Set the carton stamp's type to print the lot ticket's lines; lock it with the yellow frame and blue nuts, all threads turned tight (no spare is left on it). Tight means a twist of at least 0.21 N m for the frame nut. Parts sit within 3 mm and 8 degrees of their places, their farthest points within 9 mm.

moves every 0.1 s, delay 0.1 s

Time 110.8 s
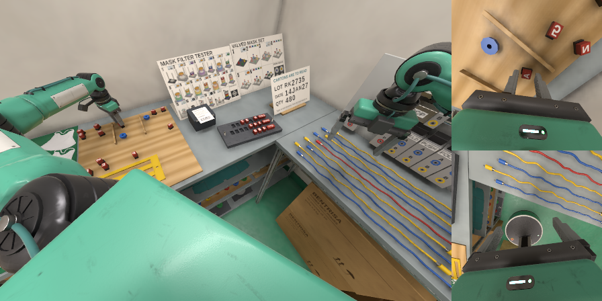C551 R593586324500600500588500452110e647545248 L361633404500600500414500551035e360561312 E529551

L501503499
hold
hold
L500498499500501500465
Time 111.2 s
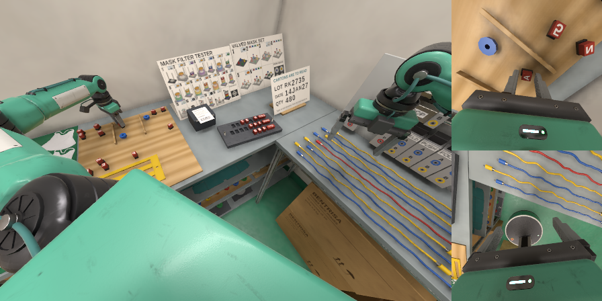C551 R593586324500600500588500452110e647545248 L361634404500600500414500551035e360561312 E529551

hold
hold
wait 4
L501498498
L502498498
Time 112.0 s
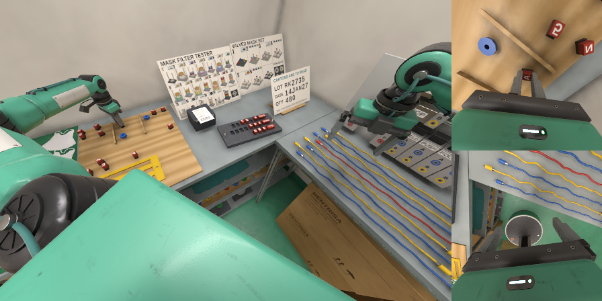C551 R593586324500600500588500452110e647545248 L361634404500600500415500552019e360561312 E529551

L502498498
hold
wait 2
L500495498
L501489498
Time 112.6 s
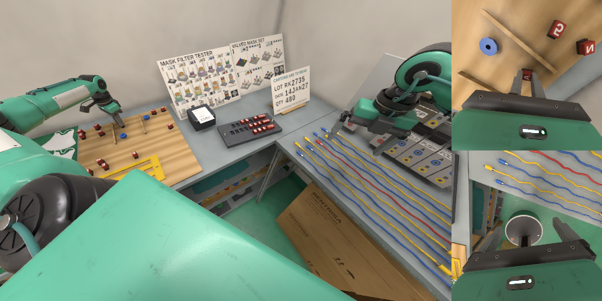C551 R593586324500600500588500452110e647545248 L362634404500600500415500552019e360561312 E529551

L502478499
L505467499500503500500
L517460498500511500500
L531459497500520500500
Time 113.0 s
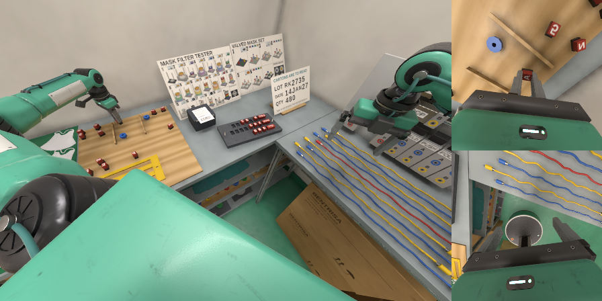C551 R594586324500600500588500452110e647545248 L363625404500600500416500554019e359562311 E529551

L546466496500530500500
L557476496500537500500
L562487496500540500500
L563495496500541500500
